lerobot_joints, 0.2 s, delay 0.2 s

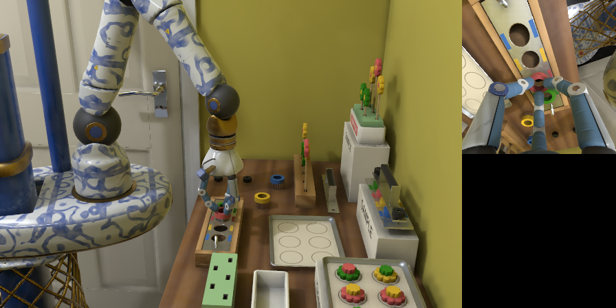R joints 1 12 -32 132 11 38 -153, 334 -163 69, -1 1 -100, -37 93 1, 18, tips 0 -18 147, 14 8 146, -15 8 146. Torso joints 472. Base. Camera 155 -1160 608, 18 91 -38, 98 -20 0
{"j1.pos": 0.9, "j2.pos": 12.3, "j3.pos": -32.4, "j4.pos": 132.5, "j5.pos": 11.0, "j6.pos": 38.1, "j7.pos": -152.9, "grip.pos": 13, "thumb_x.pos": 0.0, "thumb_y.pos": -18.2, "thumb_z.pos": 146.6, "index_x.pos": 14.4, "index_y.pos": 8.1, "index_z.pos": 145.7, "middle_x.pos": -14.6, "middle_y.pos": 8.4, "middle_z.pos": 145.8, "t1.pos": 471.8, "forward.pos": 0.0, "left.pos": 0.0, "turn_left.pos": 0.0}

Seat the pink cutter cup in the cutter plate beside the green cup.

{"j1.pos": 2.1, "j2.pos": 14.5, "j3.pos": -31.3, "j4.pos": 133.2, "j5.pos": 13.2, "j6.pos": 35.7, "j7.pos": -154.9, "grip.pos": 14, "thumb_x.pos": 0.0, "thumb_y.pos": -17.5, "thumb_z.pos": 146.6, "index_x.pos": 15.7, "index_y.pos": 9.0, "index_z.pos": 147.0, "middle_x.pos": -15.6, "middle_y.pos": 9.3, "middle_z.pos": 147.7, "t1.pos": 471.2, "forward.pos": 0.3, "left.pos": 0.2, "turn_left.pos": 0.0}
